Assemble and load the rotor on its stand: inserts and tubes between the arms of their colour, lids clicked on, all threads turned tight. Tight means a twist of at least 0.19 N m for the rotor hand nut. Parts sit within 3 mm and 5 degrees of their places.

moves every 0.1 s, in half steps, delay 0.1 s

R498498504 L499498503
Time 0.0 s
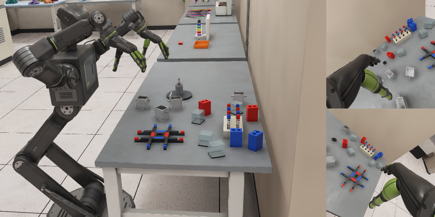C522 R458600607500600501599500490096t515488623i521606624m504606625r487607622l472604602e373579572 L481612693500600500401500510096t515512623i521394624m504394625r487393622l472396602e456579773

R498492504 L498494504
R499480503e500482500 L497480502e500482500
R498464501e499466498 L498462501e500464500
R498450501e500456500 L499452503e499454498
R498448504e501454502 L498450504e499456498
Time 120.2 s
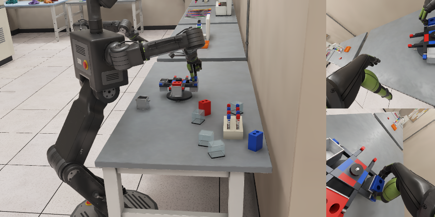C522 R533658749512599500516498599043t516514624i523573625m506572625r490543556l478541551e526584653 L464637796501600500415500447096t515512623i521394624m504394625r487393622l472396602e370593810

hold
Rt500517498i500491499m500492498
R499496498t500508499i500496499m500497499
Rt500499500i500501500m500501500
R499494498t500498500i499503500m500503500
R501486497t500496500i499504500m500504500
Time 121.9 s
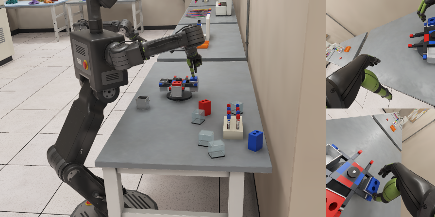C522 R533651749512599501516497599059t515509625i524585626m506582625r490539565l479540558e526580651 L464637796501600500415500447096t515512623i521394624m504394625r487393622l472396602e370593810

Rt500482498i493516497m500467460
Rm501482463
Rt500494498
hold
hold
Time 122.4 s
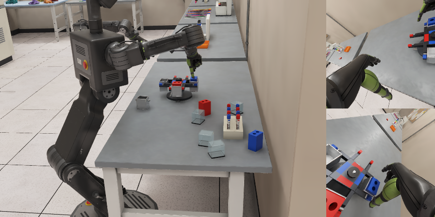C522 R533651749512599501516497599070t515489623i516605624m506543577r490540566l478539559e526580651 L464637796501600500415500447096t515512623i521394624m504394625r487393622l472396602e370593810

Rm500500499
hold
hold
Ri500501500
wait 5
R501498494t500502501i499497501
R507498478500504500500t500518502i499482502
R515496457501506502500t500517502
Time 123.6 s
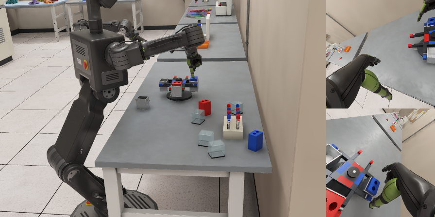C522 R533651748512599501516497599071t515488623i515605624m506543574r490540566l478539559e526580651 L464637796501600500415500447096t515512623i521394624m504394625r487393622l472396602e370593810

R525496431501510502500t500512500i500487500e501492440
R532498410499516503500t500508500i500490500
R540496393501520504500t500510500i500488500
R544498385501524504500t500512500i500488500
R546498380501528504500t500509500i500493500e479502399
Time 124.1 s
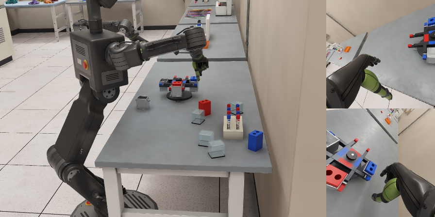C522 R539651732511599500526498596041t515508625i515583625m506543574r490540566l478539559e526580633 L464637796501600500415500447096t515512623i521394624m504394625r487393622l472396602e370593810

R544498381501528504500t500509500i500495500
R545498382499528506500t500500499i500495499
R545500382500530507500t501506498i501488498m500500498r500500498l501501498
R547498381502530506500t500502500i500498500m500501500r499500500l501500500
R545498382502530503500t501509499i501495499m500500499r500500499l500500499e456518426
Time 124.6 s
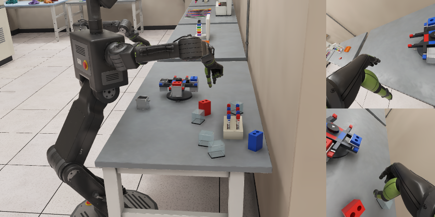C522 R554651696505600498554499584021t515520624i515569625m506543574r490540566l479539559e518584605 L464637796501600500415500447096t515512623i521394624m504394625r487393622l472396602e370593810

R545500382502530503500t500501500i500501500m500500501r500500501l500500501e454520432
R542500384501528504500t500499501i500503501m500500501e455534439
R541500387501526504500t499497501i499505501e455532446
R541500394501522502500
R534502409501516502500
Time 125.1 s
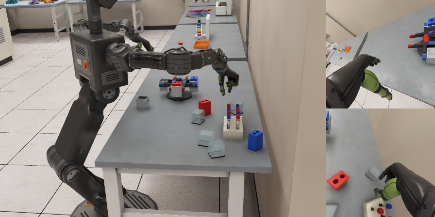C522 R567651664500600500575500567019t515523625i515570625m506543574r490540566l479539559e506591586 L464637796501600500415500447096t515512623i521394624m504394625r487393622l472396602e370593810

R527502425501512502500
R521504441500510500500
R515504457500506500500
R506502477
R500498493500502500500
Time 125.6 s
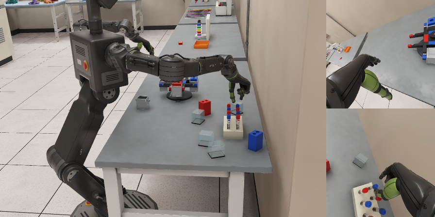C522 R575653645499600502582500558020t515523625i515572625m506543574r490540566l479539559e500595580 L464637796500600500415500447096t515512623i521394624m504394625r487393622l472396602e370593811

hold
hold
R498498501
hold
R498504501t500507500i500496500
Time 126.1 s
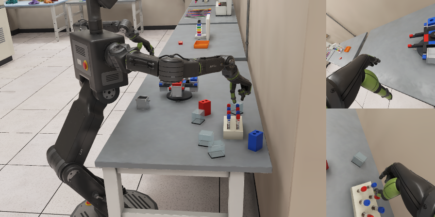C522 R576653644499600502582500557020t515523625i515572625m506543574r490540566l479539559e500595580 L464637796500600500415500447096t515512623i521394624m504394625r487393622l472396602e370593811

R498514504
R498526504t500506500i500495500
R498534501t500505500i500495500
R497530499t500504500i500495500
R497514499t500505500i500495500
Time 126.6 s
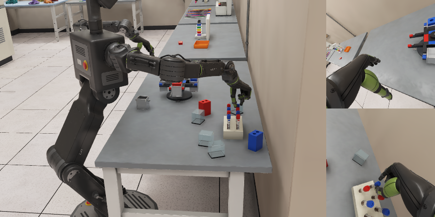C522 R576660644499600501582500557008t515531625i515566625m506543574r490540566l479539559e501596581 L464637796500600500415500447096t515512623i521394624m504394625r487393622l472396602e370593811

Rt500505500i500495500
Rt500505500i500495500
Rt500503499i500497499
Rt501508497i501492497m500500498r500500498l500500499
R498498501t501512495i502488495m500500497r500500497l501500497
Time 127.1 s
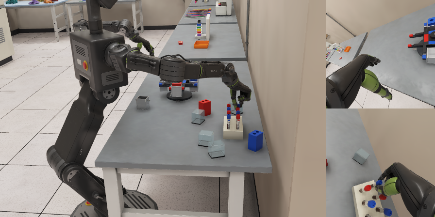C522 R576661645499600502582500557003t515534625i515562626m506543574r490540566l479539559e501596581 L464637796500600500415500447096t515512623i521394624m504394625r487393622l472396602e370593811

Rt501513495i502488496m500500497r500500497
Rm500500497r500500497l501501497
Rt502513496m500500497r500500497
R497486499m500500497r500500497l500500498
R497468499m500500497r500500497l500500498
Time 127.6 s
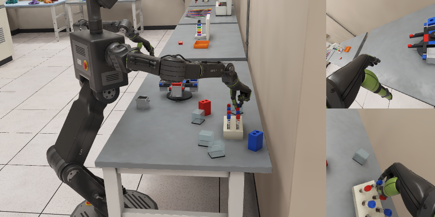C522 R576661645499600501582500557002t514535624i516561625m506544569r490540561l479540555e501596581 L464637796500600500415500447096t515512623i521394624m504394625r487393622l472396602e370593811

R497446502
R496426505500502500500m500500497r500501497l500501498
R490410521500504500500
R481406544500508500500m500500497l500501498
R471412569498512501500e523466524
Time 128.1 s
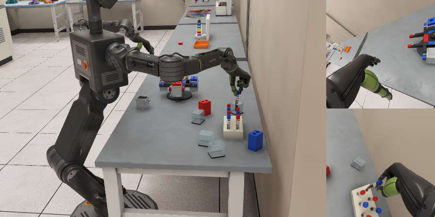C522 R574642648499600502583500555002t515535624i516561625m506544565r490541557l478541552e500595580 L464637796500600500415500447096t515512623i521394624m504394625r487393622l472396602e370593811

R462430589498514501500m500501498r500501499l500501499
R458446601500516500500
R456464608500516500500
R452474610500516500500r499502499
R452484610500518500500
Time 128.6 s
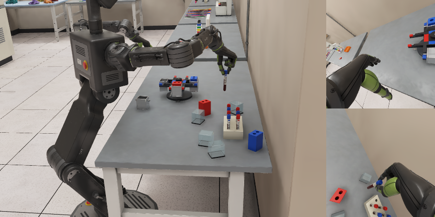C522 R564627674499600501590500543002t515535624i516561625m506545563r490542556l478542551e509584591 L464637796500600500415500447096t515512623i521394624m504394625r487393622l472396602e370593811

R453490612500520500500e547450594
R453494612501518502500e542450604
R453496612503518501500e534458611
R452498610502518499500e528466620
R452498610500518500500e519472624
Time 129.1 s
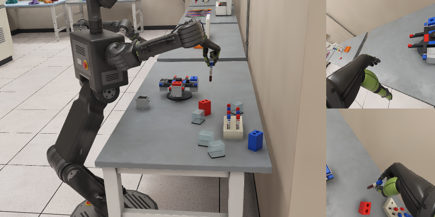C522 R550626705499600501596501526002t515535624i516561625m506545563r490543556l478542551e520572617 L464637796500600500415500447096t515512623i521394624m504394625r487393622l472396602e370593811

R451500611501516502500e510478629
R453502604502514499500e500486621
R460504596502512499500e492492613
R465506582500510500500
R471508569502508499500
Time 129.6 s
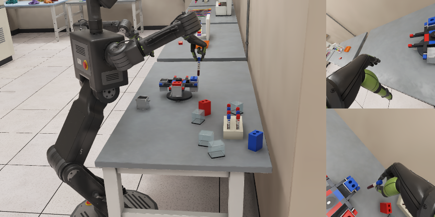C522 R538627734499600501599501513002t515535624i516561625m506545563r490543556l478542551e522566651 L464637796500600500415500447096t515512623i521394624m504394625r487393622l472396602e370593811

R476512551503506501500
R485516531
R491514515
hold
hold
